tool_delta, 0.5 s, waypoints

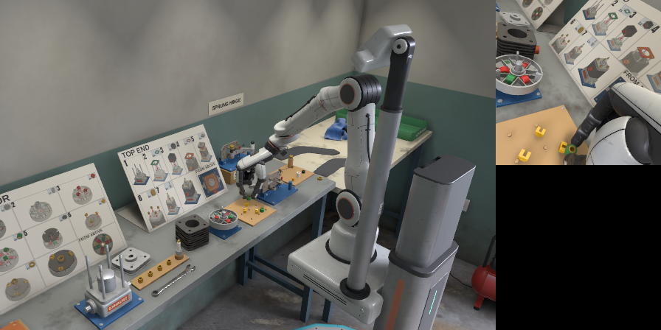R 45 823 1460, 0 99 -16, -100 0 2, 3, tips 21 49 176, 22 84 179, 9 62 98, -14 58 87, -30 57 79. Base. Camera 875, 2 43 90, 100 -5 0

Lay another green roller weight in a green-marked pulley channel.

R583536481497469443498t500506499i501494498m500500497r500501499l500500498 B500500500
